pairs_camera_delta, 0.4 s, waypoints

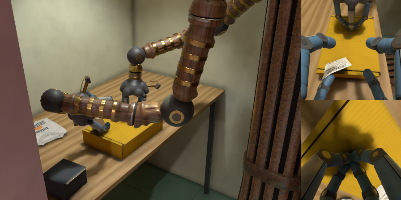R -82 70 1571, -7 94 33, -57 23 -79, 0, tips 0 -9 175, 12 -1 176, 0 5 176, -12 0 175. L -199 53 1364, 45 18 88, 80 -53 -30, 105, tips 0 54 179, 54 0 179, 0 -70 176, -54 0 179. Base. Camera 829, -1 -90 -43

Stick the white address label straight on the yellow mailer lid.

R: position x=+0 y=+2 z=+1 rotation rx=+0.0 ry=-0.1 rz=+0.1 thumb thumb_x=+0 thumb_y=+20 thumb_z=-13 index index_x=-31 index_y=+1 index_z=-22 middle middle_x=+0 middle_y=-32 middle_z=-25 ring ring_x=+28 ring_y=+0 ring_z=-20 | L: position x=-1 y=+0 z=-2 rotation rx=+0.0 ry=+0.1 rz=-0.2 grip=-15 thumb thumb_x=+0 thumb_y=-1 thumb_z=+0 index index_x=+0 index_y=+0 index_z=+0 middle middle_x=+0 middle_y=+16 middle_z=+3 ring ring_x=+0 ring_y=+0 ring_z=+0 | base forward=+0 left=+0 turn_left=+0.0
